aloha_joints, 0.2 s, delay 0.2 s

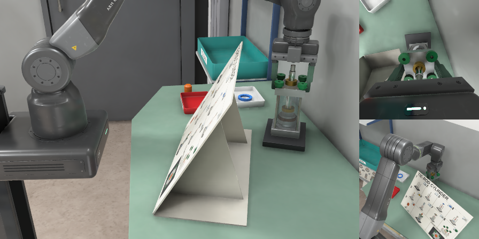R joints -7 50 59 0 71 115, 684 8 156, 0 0 -100, 95 -32 0, 76. Torso joints 502. Base. Camera 373 -956 531, 1 90 -44, 100 -2 -2
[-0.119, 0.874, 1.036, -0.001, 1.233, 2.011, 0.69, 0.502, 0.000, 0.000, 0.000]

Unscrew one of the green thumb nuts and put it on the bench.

[-0.123, 0.875, 1.023, -0.001, 1.244, 2.015, 0.82, 0.502, 0.000, 0.000, 0.001]
